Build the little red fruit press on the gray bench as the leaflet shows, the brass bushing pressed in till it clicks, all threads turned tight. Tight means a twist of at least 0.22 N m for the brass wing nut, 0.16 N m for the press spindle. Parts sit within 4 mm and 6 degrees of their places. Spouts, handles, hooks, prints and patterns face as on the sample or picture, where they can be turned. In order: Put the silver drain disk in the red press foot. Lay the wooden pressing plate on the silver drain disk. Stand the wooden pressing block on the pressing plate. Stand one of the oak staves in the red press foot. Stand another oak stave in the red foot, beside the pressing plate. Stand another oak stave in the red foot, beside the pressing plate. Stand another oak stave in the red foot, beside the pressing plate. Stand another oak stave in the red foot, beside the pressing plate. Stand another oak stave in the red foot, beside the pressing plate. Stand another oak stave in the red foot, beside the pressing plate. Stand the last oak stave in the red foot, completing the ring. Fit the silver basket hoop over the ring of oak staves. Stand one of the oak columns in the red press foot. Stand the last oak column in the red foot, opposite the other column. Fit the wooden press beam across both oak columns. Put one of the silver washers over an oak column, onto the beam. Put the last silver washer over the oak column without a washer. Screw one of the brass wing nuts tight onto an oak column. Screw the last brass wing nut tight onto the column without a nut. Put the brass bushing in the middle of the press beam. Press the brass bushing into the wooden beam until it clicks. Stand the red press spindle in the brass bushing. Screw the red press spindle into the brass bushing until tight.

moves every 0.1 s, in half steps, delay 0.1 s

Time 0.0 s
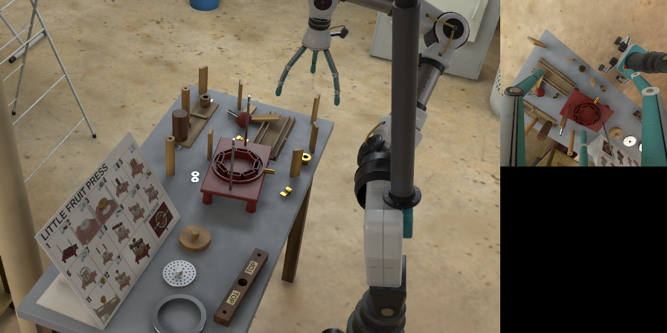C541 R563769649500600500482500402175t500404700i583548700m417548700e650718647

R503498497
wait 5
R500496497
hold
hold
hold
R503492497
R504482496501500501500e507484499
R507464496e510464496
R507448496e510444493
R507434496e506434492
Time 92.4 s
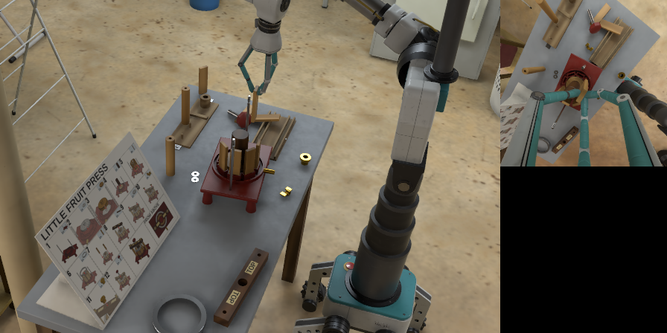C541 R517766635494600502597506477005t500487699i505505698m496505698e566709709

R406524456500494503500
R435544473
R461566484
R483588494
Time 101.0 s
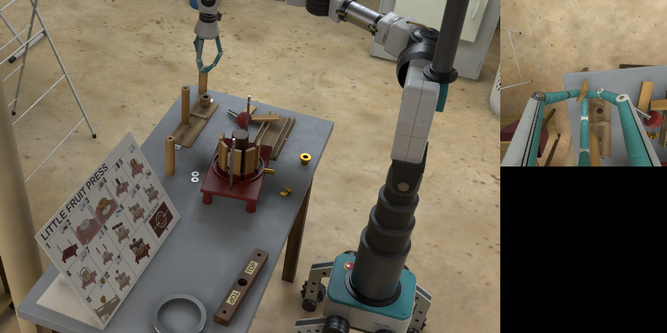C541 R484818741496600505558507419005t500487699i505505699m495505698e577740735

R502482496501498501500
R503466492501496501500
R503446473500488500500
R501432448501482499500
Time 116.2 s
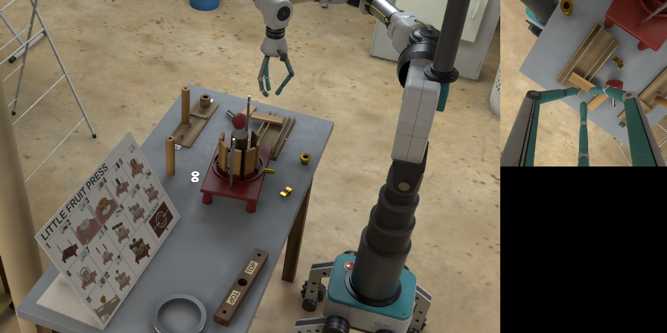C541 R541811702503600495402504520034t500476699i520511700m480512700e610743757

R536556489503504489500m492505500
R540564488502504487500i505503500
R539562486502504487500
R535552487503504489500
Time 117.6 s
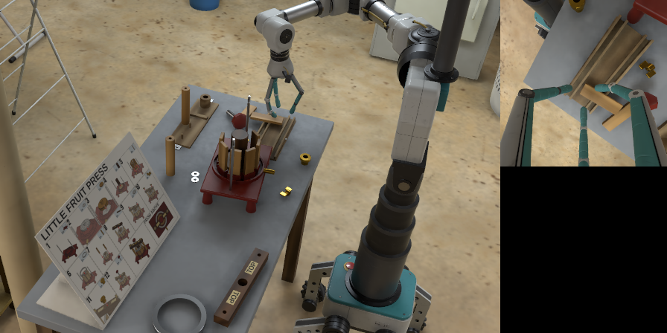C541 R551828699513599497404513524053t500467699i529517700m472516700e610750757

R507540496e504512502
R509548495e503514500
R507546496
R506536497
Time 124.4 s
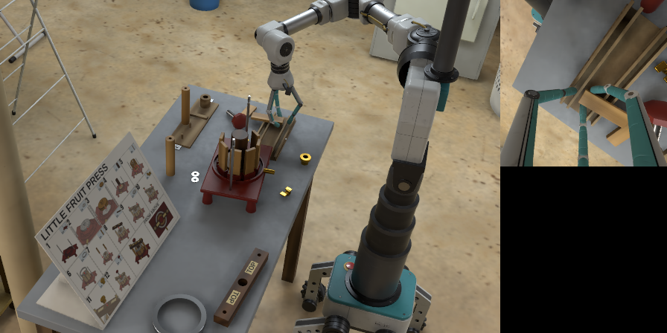C541 R553838699513599498404514524033t500478698i521511699m479511699e610753757

R499470499i496499499m504499499
R499456499
R499452499t500499500i497500499
R496450498m503500499
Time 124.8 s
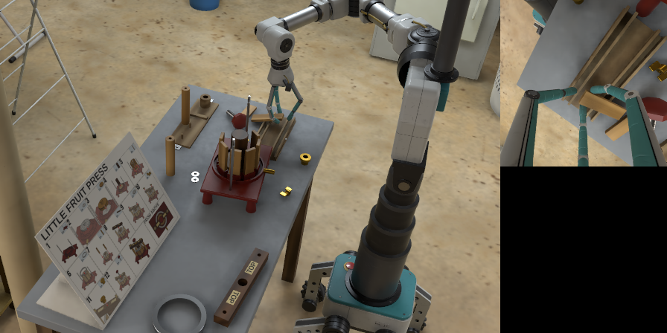C541 R552832699513599498404514524033t500478698i521511699m479511699e610751757

R493450498
R492450500
R490452501
R487452501
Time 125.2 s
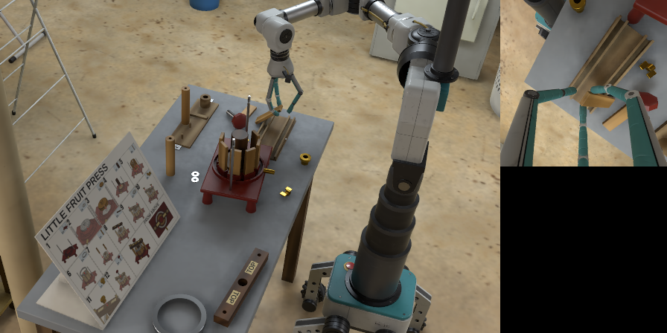C541 R551824699513599498404514524034t500477698i521511699m479511699e609748757

R484452501
R484452501
R480454502500500500500
R479456503
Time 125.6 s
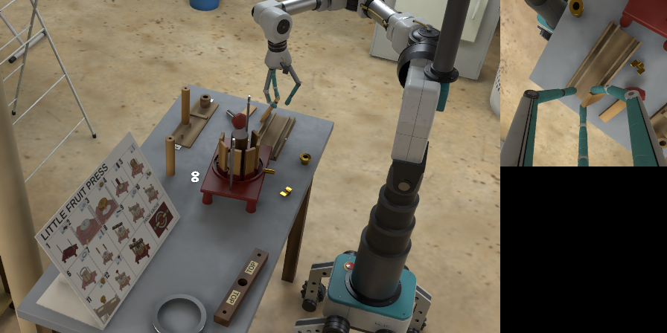C541 R547816700513599498404514524034t500477698i521511699m479511699e608746756

R476458503e486480494
R473460503
R472462504
R472466504
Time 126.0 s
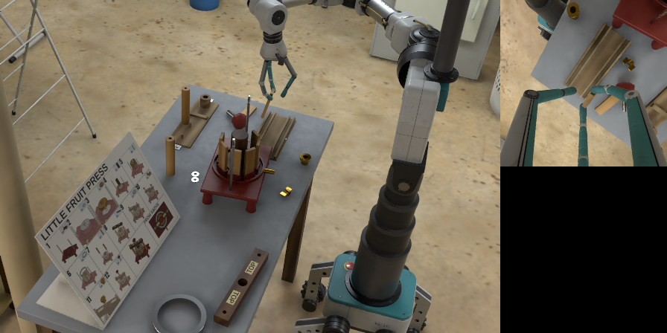C541 R543811701514599498404514524034t500477698i521511699m479511699e605743755

R472472504
R480480502
hold
hold
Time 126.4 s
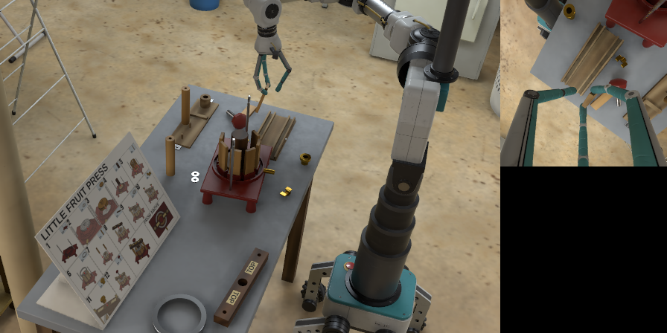C541 R539807702514599497404514524034t500477698i521511699m479511699e602741754

hold
hold
R499486496500502500500
R496476493499508501500
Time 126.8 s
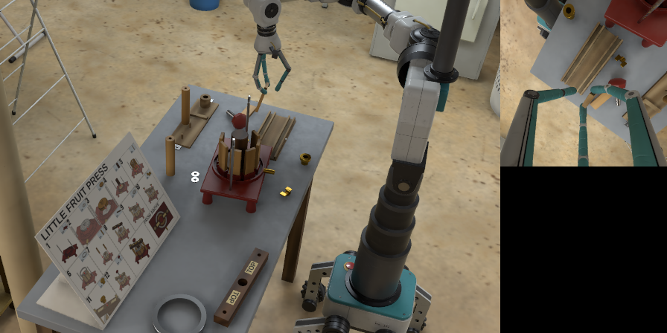C541 R539807702514599497404514524034t500477698i521511699m479511699e602741754

R481466482497518500500
R462464467494532500500
R434468449492552497500
R412476434490572495500
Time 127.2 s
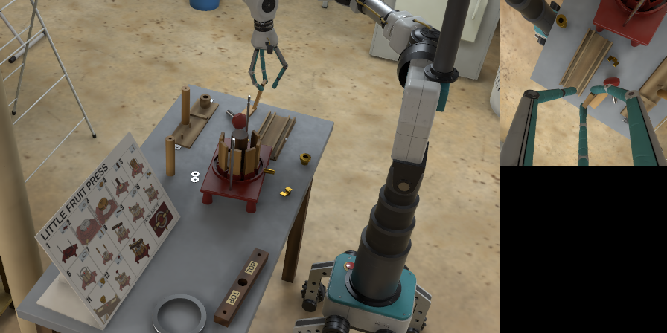C541 R534802698513599493409515539034t500477698i521511699m479511699e598740751

R396490422486590491500
R389504417485600489500e426512446
R392522420484600485500e436522448
R401538428484594485500e441530451
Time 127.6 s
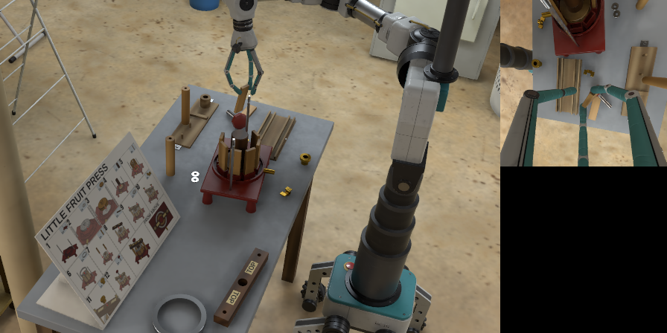C541 R516801684512597478442525578034t500477698i521511699m479511699e585741742

R423554443486576485500
R445562458489558488500
R470556476493538493500
R488544487496524496500
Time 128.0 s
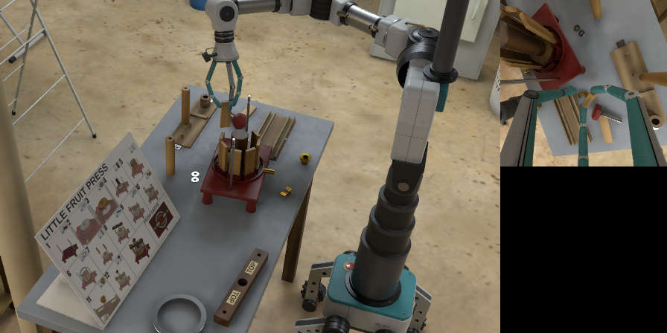C541 R504811676510594467477534591034t500477698i521511699m479511699e579747737

R497526494
R500512497
hold
hold
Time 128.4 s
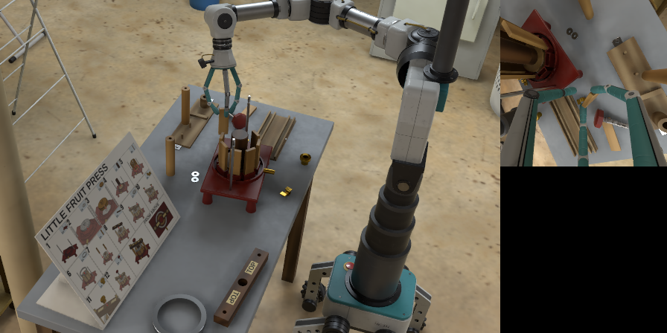C541 R503815675509594466482535592034t500477698i521511699m479511699e579749737

hold
R503498497
hold
hold
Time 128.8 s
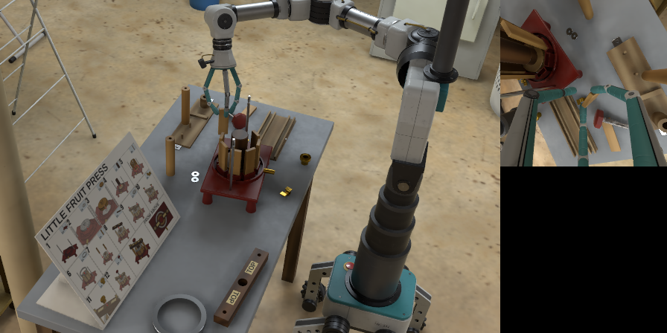C541 R504815675509594466482535592034t500477698i521511699m479511699e579749737

R501500499499500501500
R501504499497500500500
R501508499494500500500
R501510499493500498500
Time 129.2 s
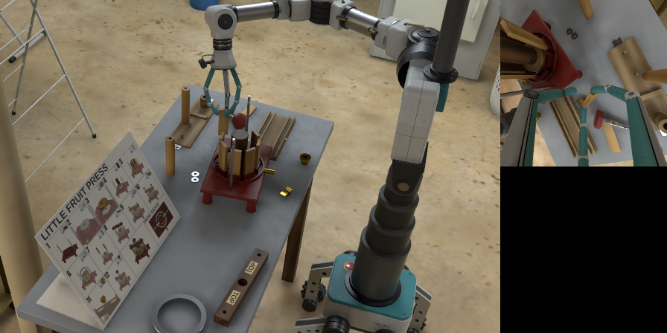C541 R504815675509593465482536591034t500477698i521511699m479511699e579750737

R501510499493500498500
R501510499494500500500
R501510499494500500500
R501510499
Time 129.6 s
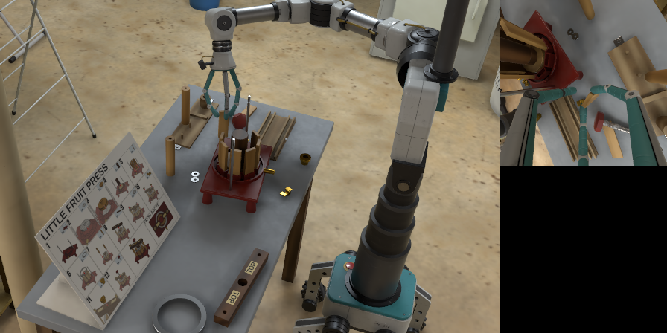C541 R504817675509592461482540590034t500477698i521511699m479511699e580753737

R501508499
R502506496
R502504496i497500500
Rm503500500
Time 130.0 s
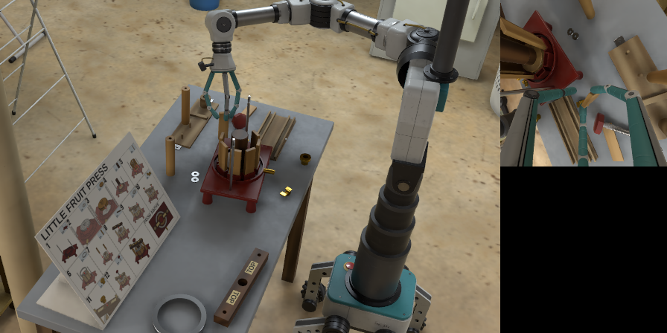C541 R504819675509591460482541589034t500477698i521511699m479510699e580754737

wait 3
Rt500499501i498500500m503500500
Rt500496501i502502500m499503500
Rt500491501i506505500m494505500
Rt500491500i508506500m492506500
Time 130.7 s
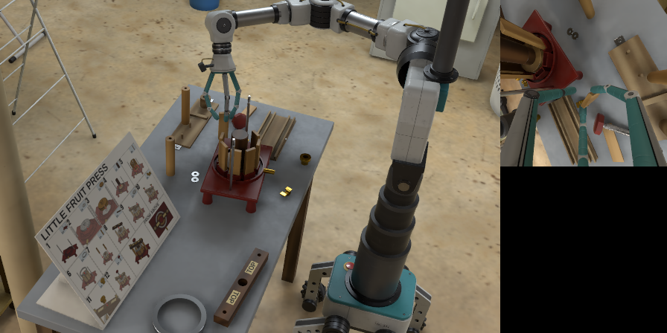C541 R504819675509591460482541590041t500472699i523513699m477513699e580754737

hold
hold
hold
hold
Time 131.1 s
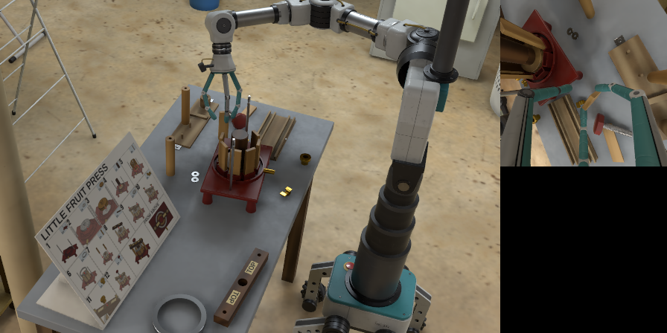C541 R504819675509591460482541590054t500467699i529517699m471517699e580754737

R501490499
R501476499
R503456497504500502500t500504500i496498500m504498500
R502438496511500503500t500510500i491495500m509495500
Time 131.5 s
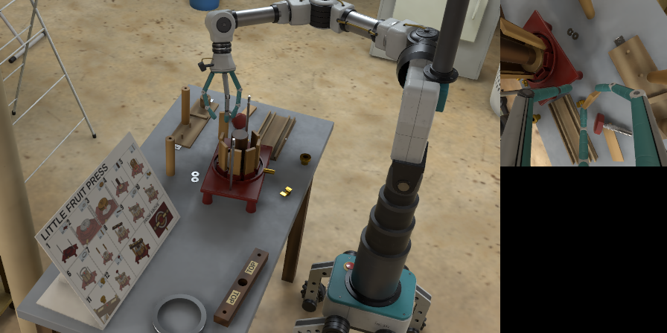C541 R504817675509591460482541590054t500467699i529517699m471517699e580752737

R502432496521500505500t500511500i490494500m510494500
R501434499535502509500t500501500i498499500m502499500
R501452501544502509500t500502499i497498499m503498499
R500474508545502510500t500503500i497499500m503499500
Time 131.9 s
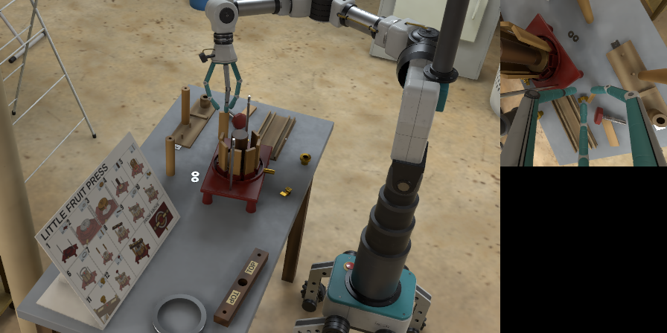C541 R503808676506596473481528594037t500475699i521512699m479512699e578743736

R500498511535500509500t500504500i496498500m504498500
R500516508524500505500i498499500m502499500
R501522504514500503500t500501500i500499500m500499500
Rt500502500i498498500m502498500
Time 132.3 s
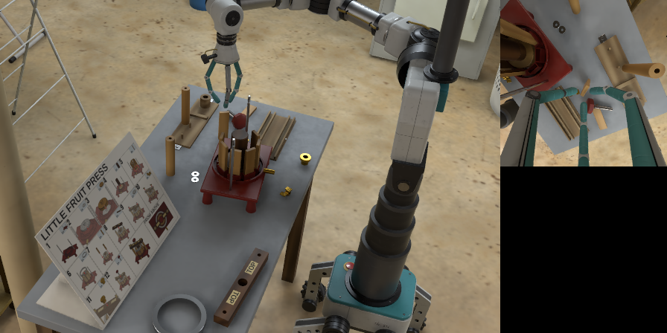C541 R503808679501600492481508598028t500479699i518510699m482510699e576739734

R501508499t500500501i500500501m500500501
Rt500502500i497499500m503499500
Rt500499500i501501500m499501500
hold
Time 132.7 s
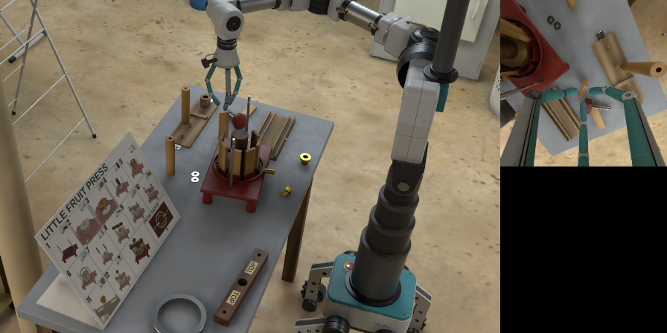C541 R503809680501600493481507598025t500480699i516509699m484509699e576739734

Rt500499500
hold
hold
R503514500500498500500
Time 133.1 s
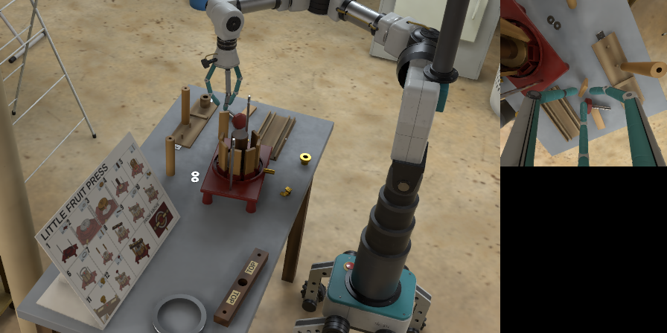C541 R503810680501600493481507598028t500479699i518510699m482510699e576739734

R504532502500496500500t500502500i498499500m502499500
R504544502t500504500i496498500m504498500
R503544500500496500500t500504500e501518501
R501530499t500504500i496498500m504498500
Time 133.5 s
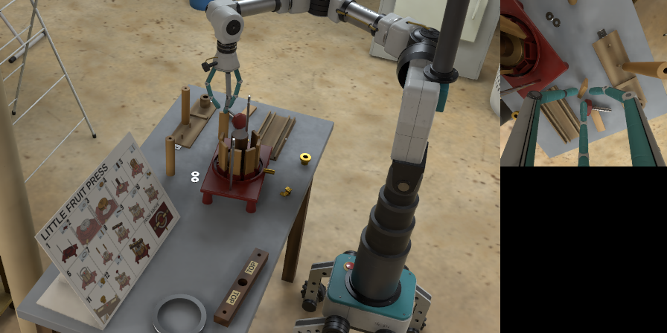C541 R503815680501600493479507598022t500482699i515509699m485509699e576742734

R503516497t500504500i496498500m504498500
Rt500504500i496498500m504498500
Rt500504500i496497500m504498500
Rt500499500i496497500m504497500
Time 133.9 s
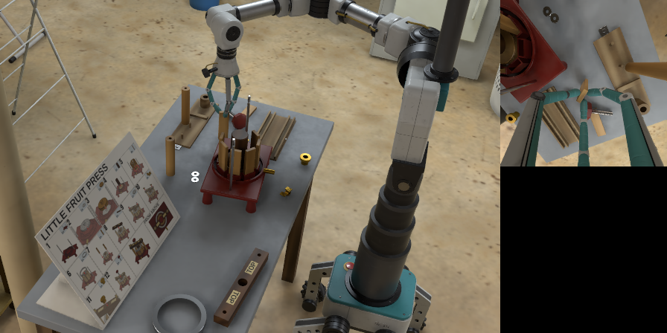C541 R503818680501600493478507597014t500486700i511507699m489507699e576742734

Ri496497500m499500500
Ri495496500m498500500
Ri496497500
Rt500502499i498498499m502498499
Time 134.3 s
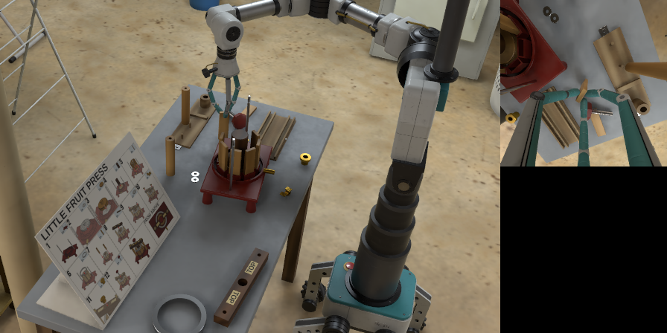C541 R503818680501600493478507597012t500484700i506505700m489506700e576742734

Rt500507498i494496497m508495497
Rt500511496i490493494m513492495
Rt500512496i489491494m512493495
R500490497t500512496m509493497
